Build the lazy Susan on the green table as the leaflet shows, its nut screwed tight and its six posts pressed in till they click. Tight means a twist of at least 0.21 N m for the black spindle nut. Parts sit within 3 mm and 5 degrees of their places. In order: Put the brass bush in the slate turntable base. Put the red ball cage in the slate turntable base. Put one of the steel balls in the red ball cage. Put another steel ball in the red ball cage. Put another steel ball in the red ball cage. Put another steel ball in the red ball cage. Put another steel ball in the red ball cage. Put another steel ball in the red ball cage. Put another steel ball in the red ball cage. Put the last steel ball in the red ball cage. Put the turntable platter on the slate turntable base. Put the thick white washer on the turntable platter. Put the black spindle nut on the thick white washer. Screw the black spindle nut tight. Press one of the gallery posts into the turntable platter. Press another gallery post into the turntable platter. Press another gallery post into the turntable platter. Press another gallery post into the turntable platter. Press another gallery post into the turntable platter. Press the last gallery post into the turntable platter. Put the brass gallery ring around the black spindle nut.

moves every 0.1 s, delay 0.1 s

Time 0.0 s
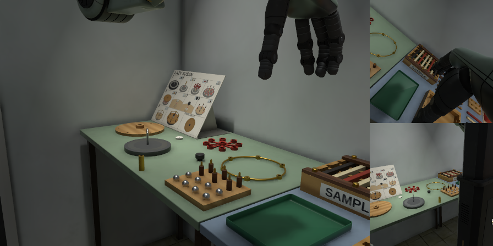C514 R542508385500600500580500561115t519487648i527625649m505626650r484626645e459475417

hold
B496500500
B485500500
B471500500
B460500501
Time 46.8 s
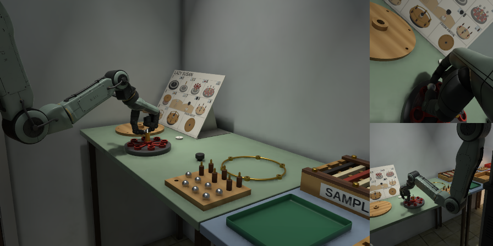C514 R460586556503600502577497564006t522537629i525570630m508554576r486551567e384554470

hold
hold
hold
Rt500502499i500498499
R500499500t501500500i500499500
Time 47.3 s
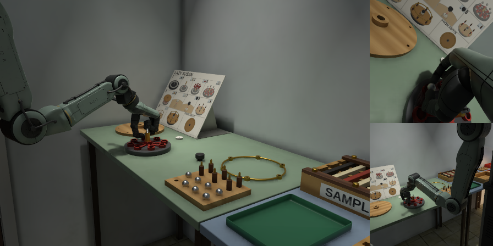C514 R460588556503600502577496564006t522537629i525570630m508554576r486551567e384554469

Rt500499500i500501500
R500498500
R500493500t500499500i500501500
R500486499t500498500i500501500
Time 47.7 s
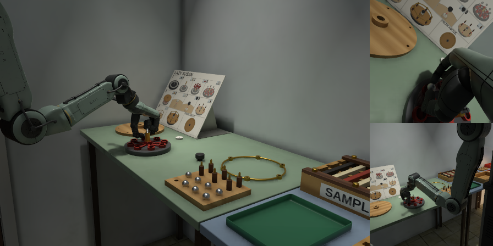C514 R460588556503600502577496564007t523536629i524572631m508554576r486551567e384554469

R501479496t500495500i499507500m500499505r500498504
R502475489t500492502i499510500m500498508r500499506
R505478475499502500500t499491502i498512500m500498509r501499506
R508486460499504500500t500494500m500500507r501499507
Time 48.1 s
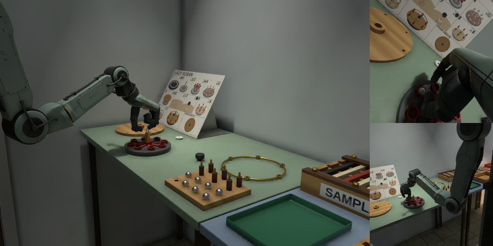C514 R461579553503600502577496563015t523531629i524578631m508552580r486550571e385554469

R510493452498506500500t500499498m500501505r500499506
R511497450498507500500m500501504r500499504
R511500449497509500500
R511501449496511499500r500500501
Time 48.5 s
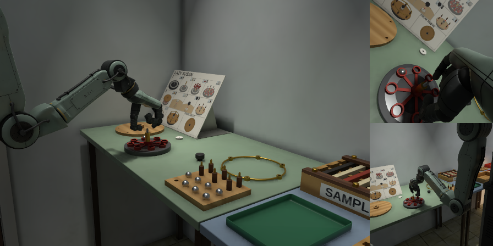C514 R465575534504600501582497557024t522526629i522586631m508552588r486549579e381555462

R512501450496512499500r500500501
R513501450497511499500
R515501450496511499500
R517501450496512499500
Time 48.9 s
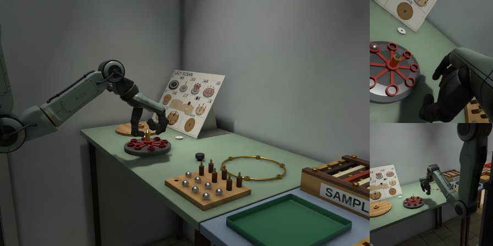C514 R469575511504600496590498543023t522527628i522586631m508552590r487549580e375556457

R519501451496512499500
R520501452496512498500
R521501453496511498500
R523501453496511499500
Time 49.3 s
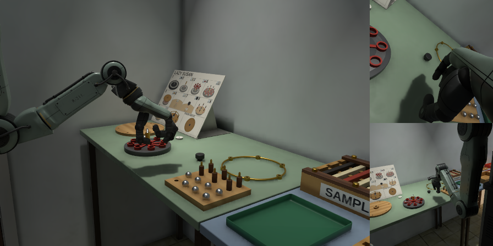C514 R478576486505599490597498524023t522527628i522586631m508552590r487549580e374556455

R525500453496512499500
R525501454496512499500
R526501454497510499500
R526502455497508499500
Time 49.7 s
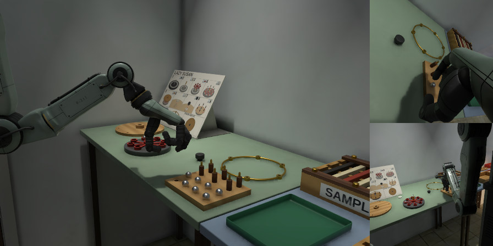C514 R487576468503599486600498509023t522527628i522586631m508552590r487549580e379556456

R524505458497506499500
R521509463498504499500
R514512475
R507512488
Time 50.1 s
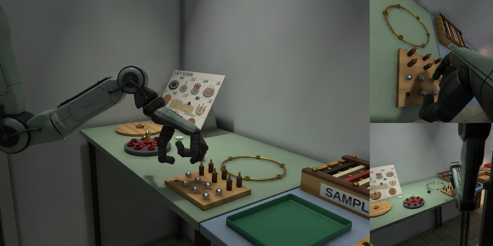C514 R497578450502599483600498500023t522527628i522586631m508552590r487549580e387555454

R502508497
hold
hold
R501500500500500499500
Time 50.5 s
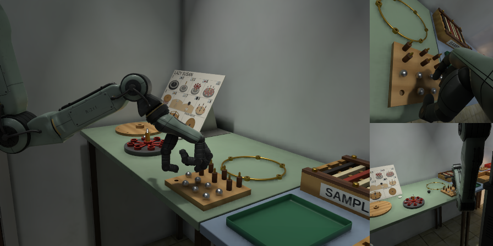C514 R499581446503598483600497500023t522527628i522586631m508552590r487549580e387555454

hold
hold
R499508500t500502500i500498499
R499516500t500505500i501495499
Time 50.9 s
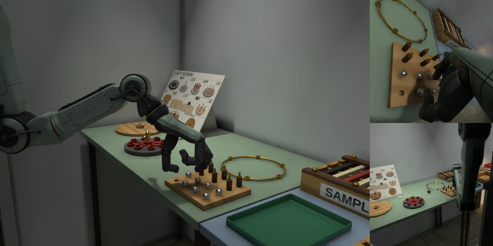C514 R499581446503598483600496500023t522527628i522586631m508552590r487549580e386555454

R500520500i501495500
R500520500i501495500
R500514500t500502500i500496500
R500507500t500502500i500495500
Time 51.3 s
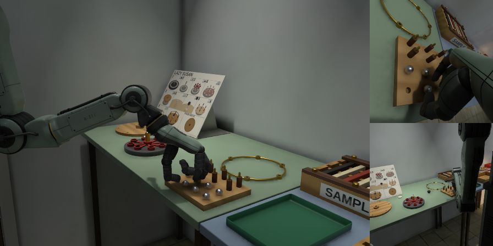C514 R499589446503598483600497500016t522531628i523580630m508552590r487549580e384555454

R499503500t500502500i500496500
Rt500503500i501495500
R500500500t500504500i501495500
Rt500504500i501495500
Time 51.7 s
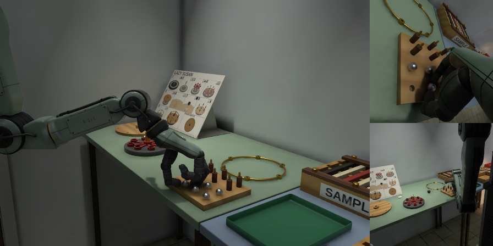C514 R499591446503598483600496500009t522535629i524574630m508552590r487549580e383555454

Rt500503500i500495500
Rt500499500i499500500
Rt500501499i500499499m500500499r500500499
Rt500504498i500497498m500499496r500500496
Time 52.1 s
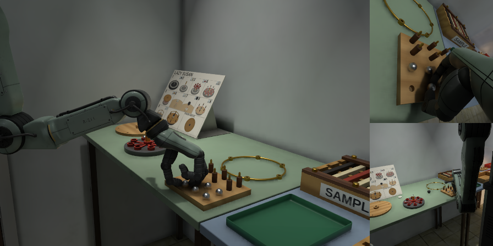C514 R499591446504598483600496500006t522536629i524571631m508552590r487549580e383555454

R500499500t500504498
R500493500t500504499i501495499m500500496r500500496
R500487501m500500496r500500497
R497481506m500500496r500500497
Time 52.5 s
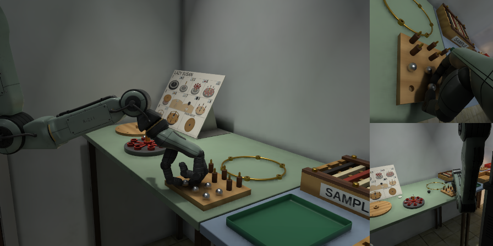C514 R499590446504598483600496500005t522537628i524571630m508552585r487549576e383555454

R493477514500499500500t501505498m500500496r500501497
R486481528500497501500m500500496r500501497
R480487539501494501500
R478491544502491501500m500501497r500501497
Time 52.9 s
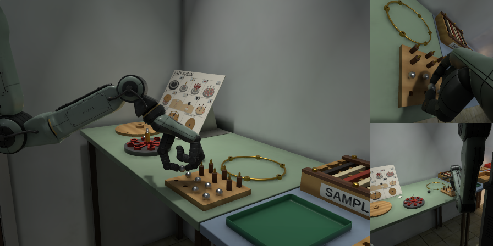C514 R496582453504598483600497502005t522537629i524570631m508552580r487549572e383555455

R477493545503488502500
R478495546503485502500
R478495546503484502500m500501498r500501498
R477495546503484502500
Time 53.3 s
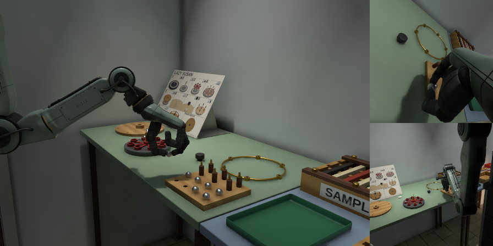C514 R485578476505599487597498522005t522537628i524570631m508553577r487551569e376556456

R477495546504484502500
R477496546504484502500
R477496546503483502500
R477495546504483502500
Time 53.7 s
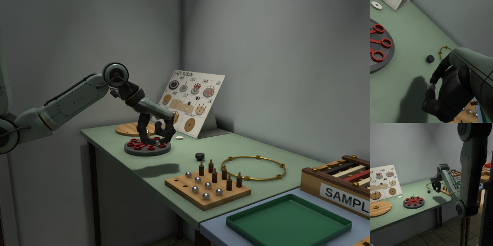C514 R475576496506599492589498545005t522537628i524570631m508554576r486551567e374556456

R478494545504484502500
R478495545504484503500
R478495546504484503500
R478495547503484502500
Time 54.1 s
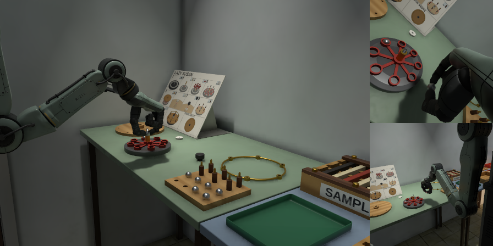C514 R466574514505600496578499563005t522537628i524570631m508554576r486551567e376556457

R477496547503486501500
R477498546503488502500
R478501545503490502500
R482509538502493501500
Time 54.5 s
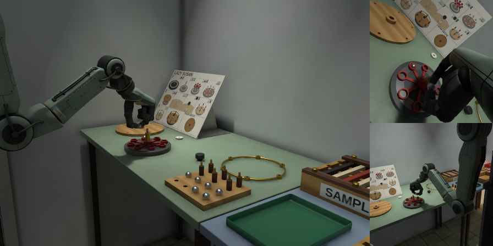C514 R456572535503600500563498578005t522537628i524570631m508554576r486551567e380555461

R487518529502496501500
R492527516t500504499i500495497
R497533505
R500528501
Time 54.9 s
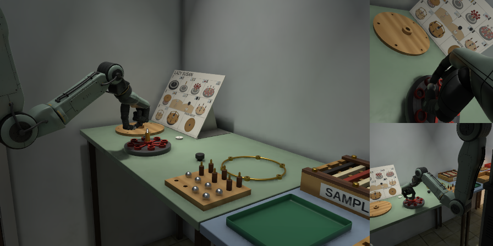C514 R450579547502600502557498582005t522537629i524570631m508554576r486551567e380555463

R501519500
R501510499
hold
hold
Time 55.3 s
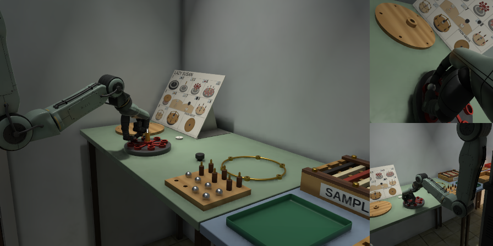C514 R450588548501600503557497582006t522537629i524570630m508554576r486551567e377556460

hold
Rt500502499i500498499
R500499500t500501500i500499500
Rt500499500i500501500
R500498500
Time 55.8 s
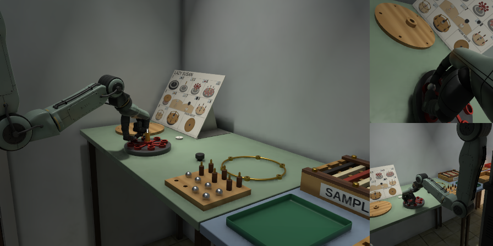C514 R450588548502600503557497582006t522537629i524570631m508554576r486551567e377556460

R500493500t500499499i500501499
R500485501t500498500i500501500
R500475500t500496500i499507500m500499506r500498505
R501469497t500493500i499510500m500498509r500499506
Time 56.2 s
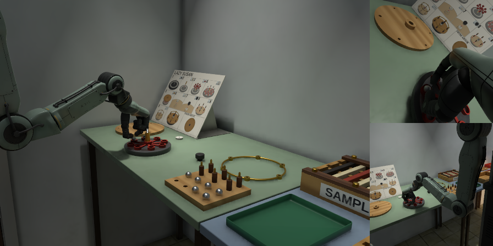C514 R450585548502600503557497582008t522535629i524572630m508554576r486551567e378556461

R507471486500501500500t500491500i498512500m500499510r500499506
R514478474500502500500m500500507r500499507
R519487463499505500500t500498500m500501505r500499506
R523495456499507500500
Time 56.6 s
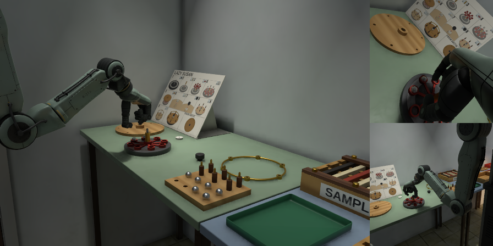C514 R453573542502600504558496581023t522526629i522584631m508552587r487549575e380555462

R524499454500510500500i500501500r500500502
R524502453499512500500
R524503453499514500500
R524503454499515500500
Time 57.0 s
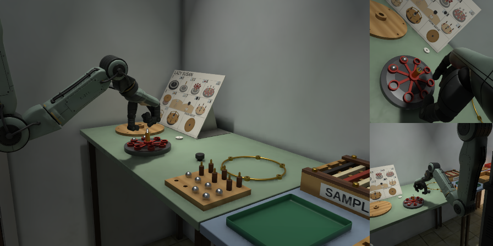C514 R463572521502600503569496572024t522526629i522586631m508553589r487549579e378556458

R524503454499515500500
R524503453499515500500
R524503453499515500500
R524503454499515499500
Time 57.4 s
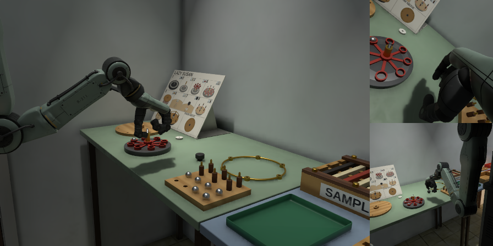C514 R475573498502600503585497552024t522526629i522586631m508553589r487549579e377556456

R524503454499515499500
R524503453498515500500
R524503453498515500500
R525503454499515499500
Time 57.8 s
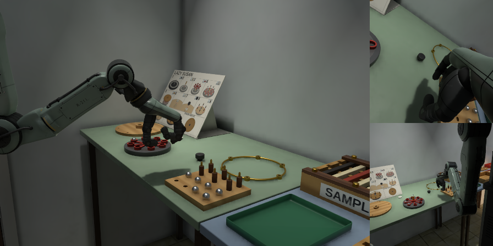C514 R484574480503600502594497535024t522526629i522586631m508553589r487549579e379556455

R525503454499515499500
R524503453499514500500
R524503453499512500500
R524504454499510500500
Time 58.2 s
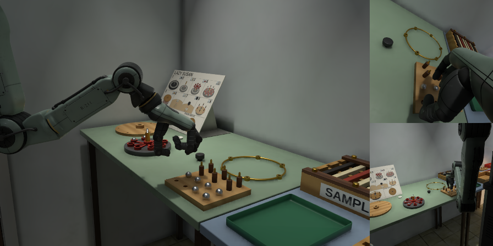C514 R495575457503600501599497511024t522526629i522586631m508553589r487549579e388555453

R523508457499507499500
R520512463499505499500
R513513476
R506512488
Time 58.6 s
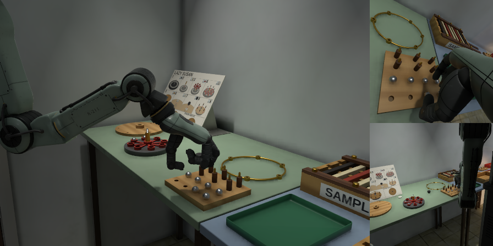C514 R504579439503600501600497502024t522526629i522586631m508553589r487549579e394553450

R502508496
hold
hold
hold
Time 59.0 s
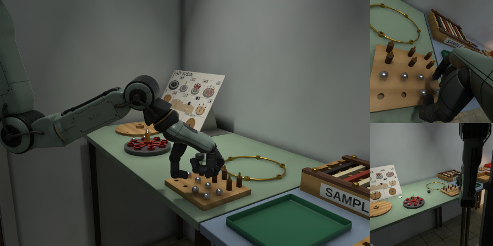C514 R505582437503600500600497502024t522526629i522586631m508553589r487549579e394553449

R500508500t500503500i500496500
R500516500t500505500i500495500
R500521501i501495500
R500520501t500503500i501495500
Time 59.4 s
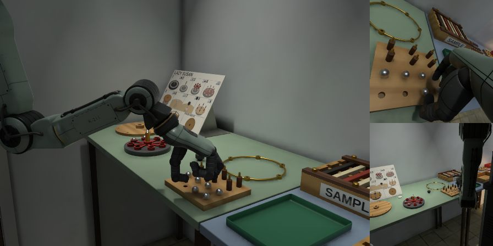C514 R505585437503600500600497502020t522529629i523583631m508553589r487549579e393554450

R500514500t500502500i501495500
R500507500t500502500i500495500
R500503500t500503500i500495500
Rt500503500i500495500
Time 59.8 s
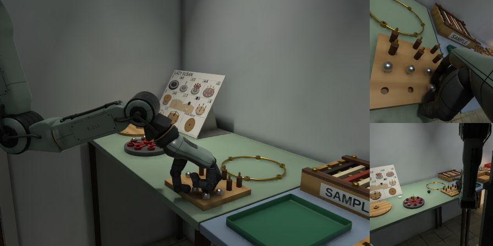C514 R505592438503600500600497502012t522533629i523576631m508553589r487549579e391554450

Rt500504500i501495500
Rt500504500i501495500
Rt500499500i501495500
Rt500500499i500499499
